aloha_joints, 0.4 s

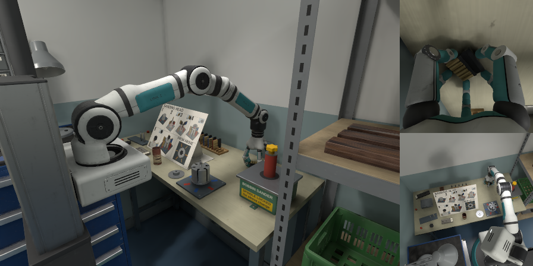R joints 7 68 55 0 56 -127, 759 -86 15, 0 0 -100, -50 87 0, 66, tips 0 -41 147, 39 -13 146, 24 33 146, -25 34 147, -39 -13 146. Torso joints 694. Base. Camera -102 -642 526, 62 71 -33, 75 -66 -2
[0.124, 1.185, 0.968, 0.003, 0.983, -2.217, 0.42, 0.000, -0.041, 0.147, 0.039, -0.013, 0.146, 0.024, 0.033, 0.146, -0.025, 0.034, 0.147, -0.039, -0.013, 0.146, 0.694, 0.000, 0.000, 0.000]

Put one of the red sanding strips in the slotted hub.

[0.124, 1.187, 0.967, 0.004, 0.981, -2.219, 0.30, 0.000, -0.032, 0.144, 0.028, -0.009, 0.143, 0.017, 0.023, 0.143, -0.017, 0.023, 0.143, -0.027, -0.009, 0.143, 0.694, 0.000, 0.000, 0.000]
